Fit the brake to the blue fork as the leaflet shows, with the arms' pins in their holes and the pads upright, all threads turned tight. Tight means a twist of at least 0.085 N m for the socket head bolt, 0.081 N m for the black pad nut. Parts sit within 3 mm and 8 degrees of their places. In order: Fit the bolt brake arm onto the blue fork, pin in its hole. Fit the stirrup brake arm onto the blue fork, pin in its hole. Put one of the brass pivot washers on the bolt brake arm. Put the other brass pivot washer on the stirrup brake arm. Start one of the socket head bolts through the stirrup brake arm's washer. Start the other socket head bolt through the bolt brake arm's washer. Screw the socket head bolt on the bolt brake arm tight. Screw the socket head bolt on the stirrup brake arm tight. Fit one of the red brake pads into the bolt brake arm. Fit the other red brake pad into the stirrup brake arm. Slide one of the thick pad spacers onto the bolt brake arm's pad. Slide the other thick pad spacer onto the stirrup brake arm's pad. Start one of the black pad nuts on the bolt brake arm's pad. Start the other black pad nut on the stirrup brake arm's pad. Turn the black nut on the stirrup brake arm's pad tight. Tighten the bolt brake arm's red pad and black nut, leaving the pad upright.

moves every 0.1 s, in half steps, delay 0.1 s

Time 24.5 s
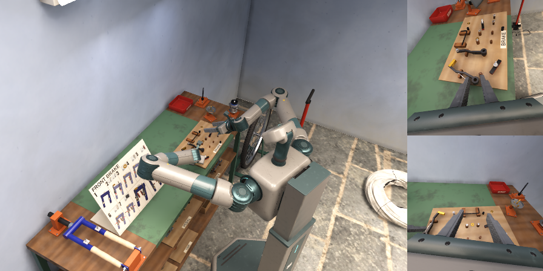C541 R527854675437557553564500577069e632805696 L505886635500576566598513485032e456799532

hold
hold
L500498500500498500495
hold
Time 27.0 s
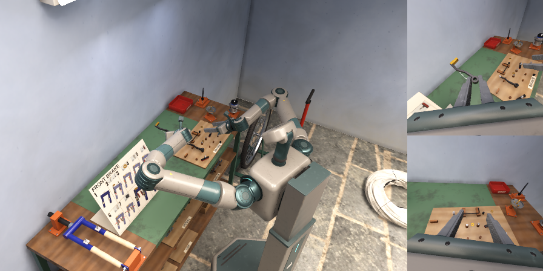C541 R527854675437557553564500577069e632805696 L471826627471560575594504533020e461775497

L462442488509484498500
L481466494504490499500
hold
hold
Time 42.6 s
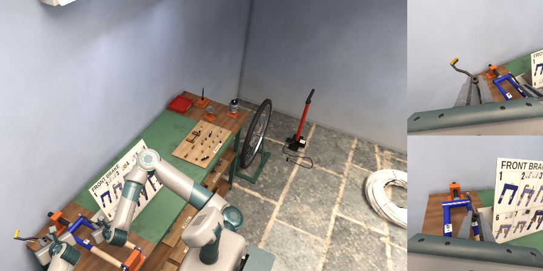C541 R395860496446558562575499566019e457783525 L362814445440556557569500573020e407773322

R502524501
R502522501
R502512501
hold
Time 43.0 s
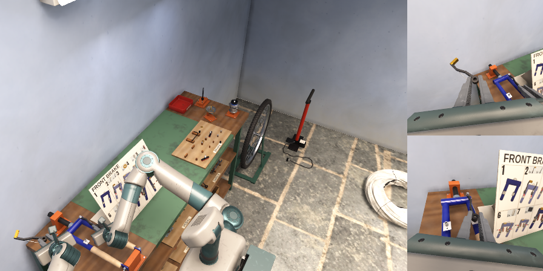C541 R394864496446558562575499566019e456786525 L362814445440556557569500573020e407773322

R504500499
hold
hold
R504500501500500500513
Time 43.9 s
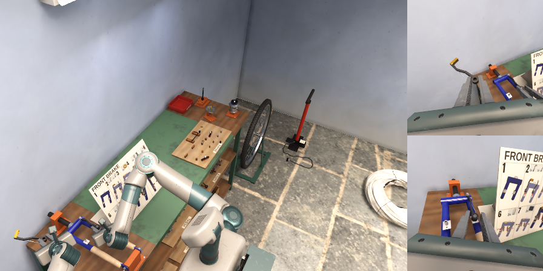C541 R395865496446557562575499566032e455786525 L362814445440556557569500573020e407773322

R506448495e513464500 L534536531493518494500
R519420485e518446495 L555562554490530491500
R531404480499496502500e530420490 L571580569486542490500
R537396501499486502500e556412523 L583596579485548487500
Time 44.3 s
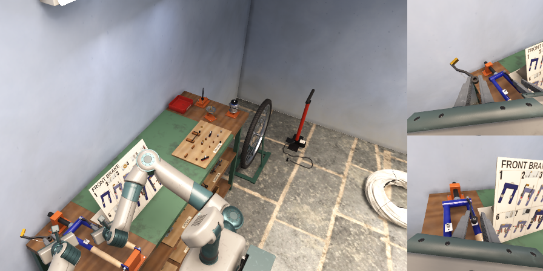C541 R395858495446557562575499566032e457781525 L366820449447560560575500566020e405773324

R535394538500474500500e591414571 L586600582484550485500
R529402576500464500500e624438621 L583602584486548485500
R525412597499458502500e650462646 L576600581486544485500
R522420607499454502500e671486654 L554598571490532491500
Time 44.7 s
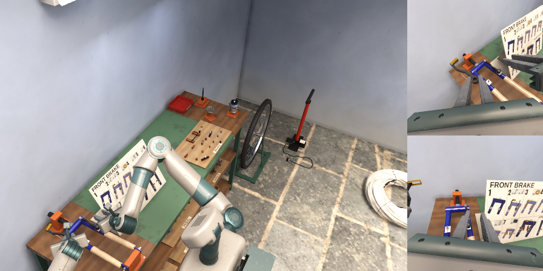C541 R401840498439557554566500575032e471767534 L380837463470569566590498543020e399775335

R520420608499454502500e685504648 L535590558493522494500
R520420606501454502500e693522636 L515580546497512497500
R521422604501454502500e693534615 L504564537
R519428596501458502500 L498540520
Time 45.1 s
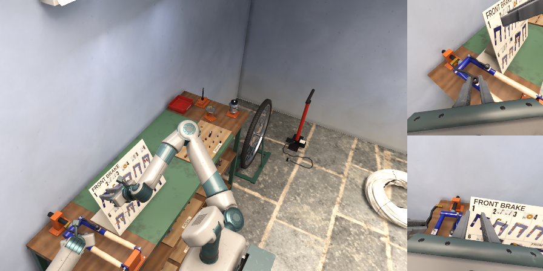C541 R404827517426557536543500590032e501765559 L387853474485574566596495528020e394781348

R516436584499462502500
R514450563499470502500 L500502500
R510462543501480502500
R506480523502488501500 L501498498
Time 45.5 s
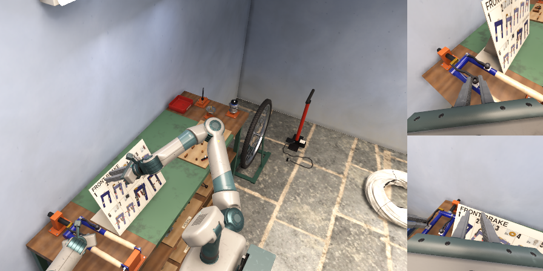C541 R407816533419556517521501598032e529772572 L387859477485574566596495527020e392784351

hold
hold
hold
hold
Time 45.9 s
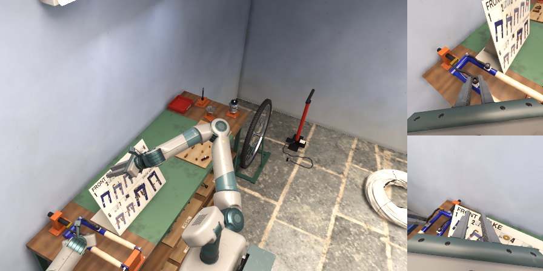C541 R407814536418556513516500599032e533774574 L386859477485574566596495527020e392784351

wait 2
R501498496
R502498494 L501496498
hold
R501498496
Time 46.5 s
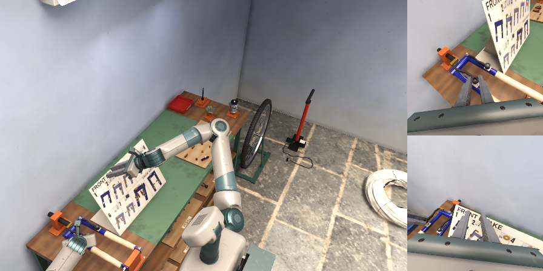C541 R407814535418556513516500599032e533774574 L386859477485574566596495527020e392784351

hold
hold
L501504498499500502500
L501508496497500503500
L501514496
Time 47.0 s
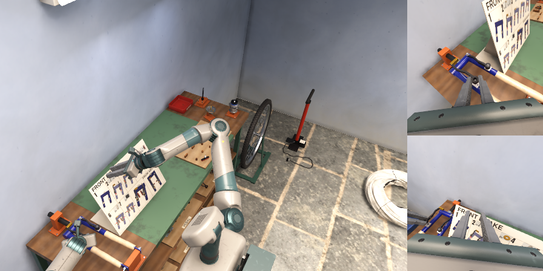C541 R407814535418556513516500599032e533774574 L386859477485574566596495527020e392784351

L502514499
L502518499
L502520499
L502524499
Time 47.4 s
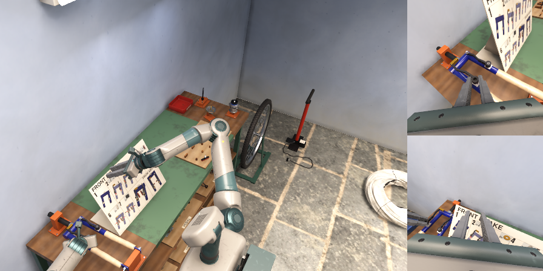C541 R407814535418556513516500599032e533774574 L386862477484575565596497527020e391785352

L501524496
L501516496
hold
hold
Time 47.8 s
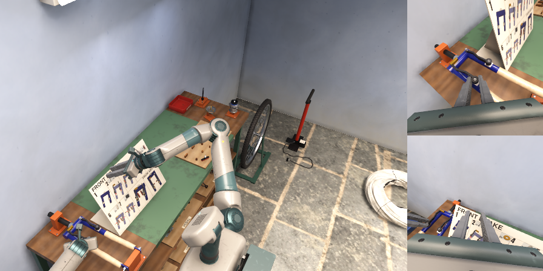C541 R407814535418556513516500599032e533774574 L386865477484574565596497527020e390788353

hold
L501498496500500500512
hold
hold
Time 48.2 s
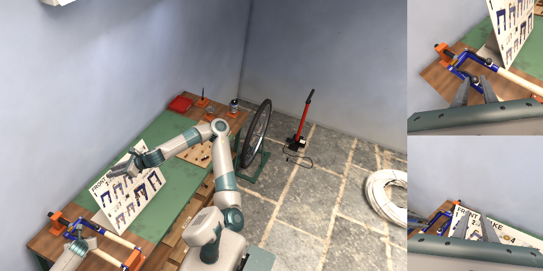C541 R407814535418556513516500599032e533774574 L386866477484575565596497527032e390788353

L502498499
L502494499e502490507
L503470497
L501440490501498502500
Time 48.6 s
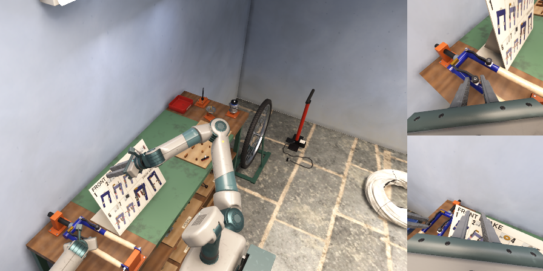C541 R407814535418556513516500599032e533774574 L386865477484575565596497527032e390788352

L490410470503490503500e522454461
L476392447507480506500e530454436
L455382426512468510500e537460417
L439376417516460511500e540470410
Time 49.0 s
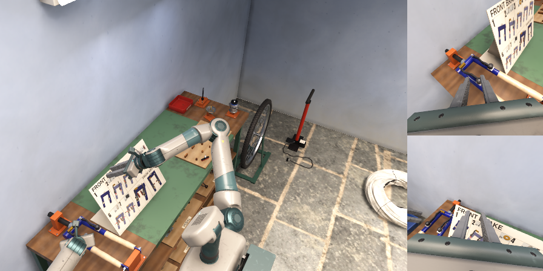C541 R407814535418556513516500599032e533774574 L384850471478572565594498534032e394781347

L428374412517456513500e541476412
L427376411517454513500e541478420
L430382414517454513500e537482432
L436392422515458513500e533484447
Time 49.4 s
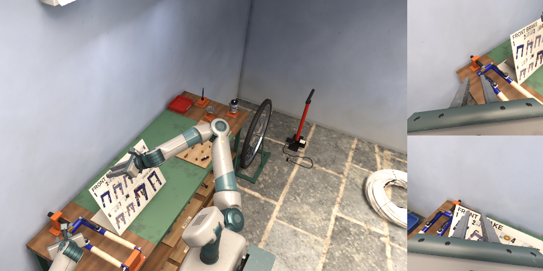C541 R407814535418556513516500599032e533774574 L371829456456564563582500557032e401776331

L448412436512466510500
L464438454508476507500
L481464473
L491482489501494502500
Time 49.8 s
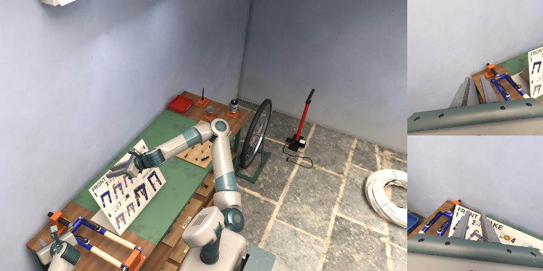C541 R407814535418556513516500599032e533774574 L363815446441557558570499571032e406774322

hold
hold
hold
hold
hold
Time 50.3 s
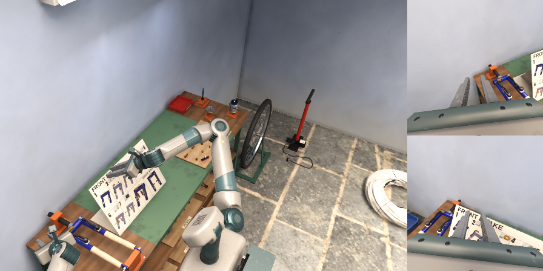C541 R407814535418556514516500599032e533774574 L362814445440556557569500572032e407773322

L504500499
hold
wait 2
B500499499
B502492493
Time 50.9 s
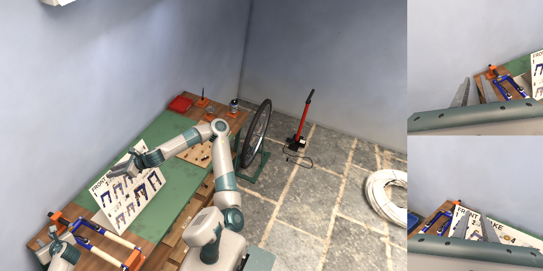C541 R407814535418556514516500599032e533774574 L362814445440556557569500572032e407773322

B505479482
L504498507 B508463470
B510451460
B511443454
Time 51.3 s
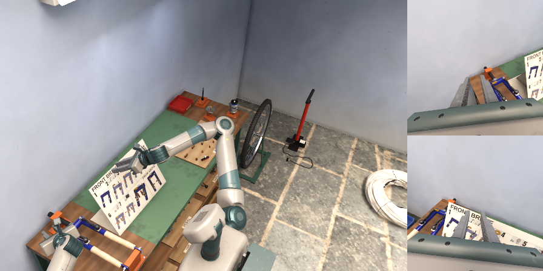C541 R414813547419556518521499598032e542774582 L365814459443556560572499569032e404773336

B511441452
B510445455
B508454462
B506467472
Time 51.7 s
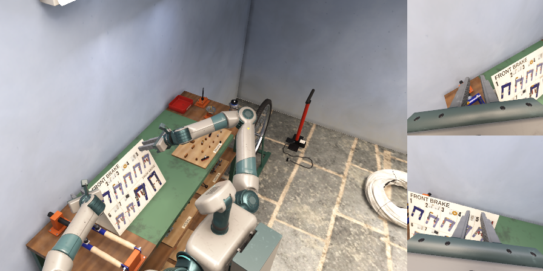C541 R441814587422556528534500594032e571774602 L381814507451556567581500559032e402773376

B504482484
B503490490
B507486486
B513473475
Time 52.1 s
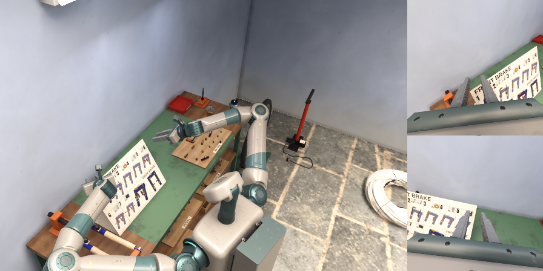C541 R454814601423556532539500592032e584774609 L389814524455556569584500554032e403774393

B519459464
B523448457
R511504512498500501500 B525444453
B524446453
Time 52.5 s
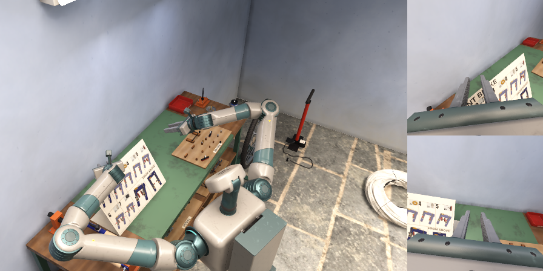C541 R472814625427556540548500588032e604774621 L400814555462556574589499546032e402773424

R498492485 B521454458
B516464468
B510478479
B505489490
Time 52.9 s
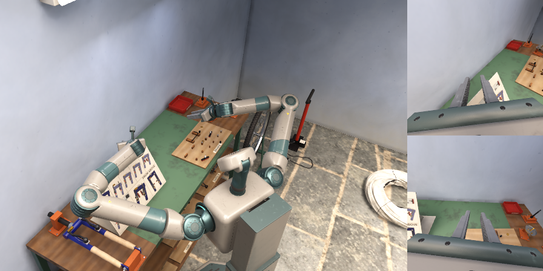C541 R500814654432556547557501582032e629774634 L420814593471556577594500535032e406773461

B507491490
B515481481
L503500505 B525469468
B533458459
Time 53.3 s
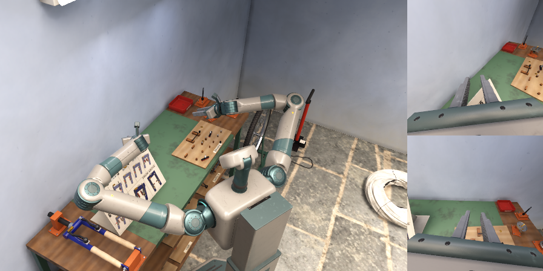C541 R507813659434556551561499579032e637774637 L425814602474555579595499532032e407773474

B537452453
B537451452
B533456456
B527465464
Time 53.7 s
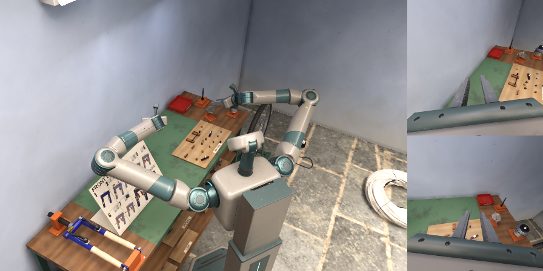C541 R538815692441556558571501571032e662774649 L449815645484557581598500519032e413773517

B519476474
B509488487
R493496494
hold
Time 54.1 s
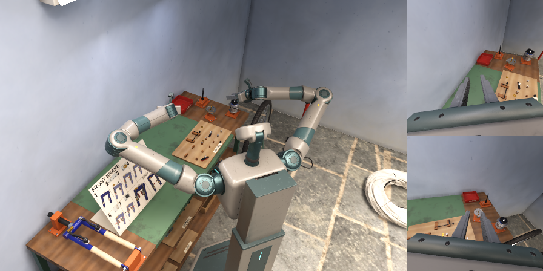C541 R558814706445556563576501565032e678774654 L466814666490556582599500511032e419773541

hold
hold
hold
hold
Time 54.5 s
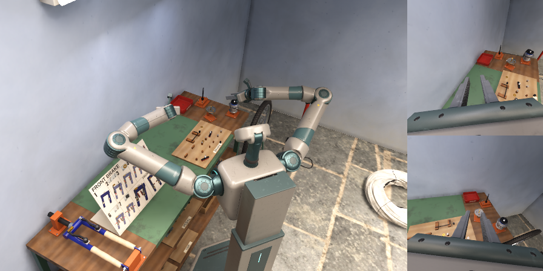C541 R556814704446556563576500565032e678774654 L464814664491556582599500511032e419773541

hold
hold
hold
hold
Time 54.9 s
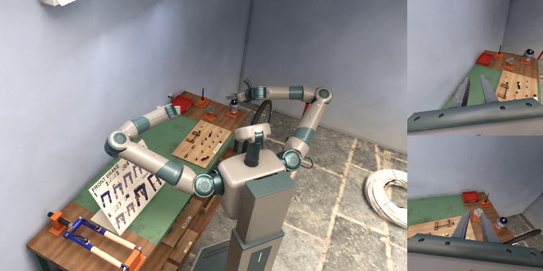C541 R557814705446556563576500565032e678774654 L465814665491556582599500511032e419773542

hold
L520516504491504502500
L539536510482510503500
L567564520469518505500
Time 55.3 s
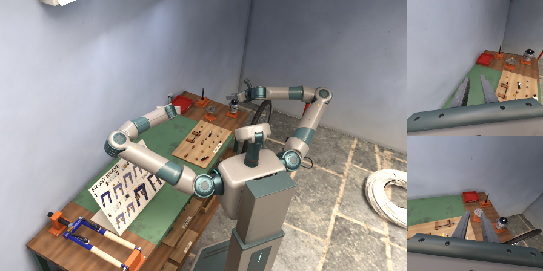C541 R557814705446556563576500565032e678774654 L465815665491557582599500511032e420773542

L588584527458524508500e549466607
L605600532449528510500e565464630
L611606533445530510497e579472647
L614610532443530510500e587492656
